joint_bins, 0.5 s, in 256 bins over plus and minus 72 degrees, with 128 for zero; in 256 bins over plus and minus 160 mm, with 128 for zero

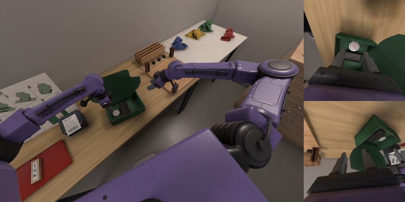R joints 108 75 56 119 -81 -40 10, 518 -229 168, 45 45 -77, -68 73 3, 46. L joints 84 24 85 88 -65 -99 9, 515 53 123, 0 0 -100, 100 7 0, 53. Torso joints 772. Base. Camera 112 -32 694, 48 -24 -85, -45 -89 0

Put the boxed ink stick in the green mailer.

128 128 128 128 128 128 127 126 132 162 123 155 125 132 154 143 129 128 128 128
